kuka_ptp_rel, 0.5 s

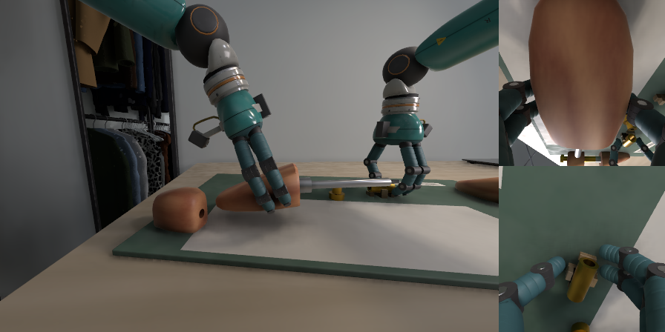R joints 132 74 -113 88 -69 69 19, 575 -301 32, 0 1 -100, -97 -26 0, 35, tips 0 -26 146, 12 25 147, -12 26 147. L joints 139 52 -108 109 -62 40 65, 462 -38 59, -3 -43 -90, 99 -10 2, 74, tips 0 47 145, 12 -45 146, -12 -43 146. Torso joints 345. Base. Head 0 10. Camera 183 0 143, 98 0 -18, 0 -100 0

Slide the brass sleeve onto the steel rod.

R: GRIP(17.1)
R: SET_thumb({thumb_x 0.0, thumb_y 6.5, thumb_z 0.0})
R: SET_index({index_x 0.0, index_y -6.8, index_z -0.2})
R: SET_middle({middle_x 0.0, middle_y -7.7, middle_z -0.4})
L: GRIP(59.9)
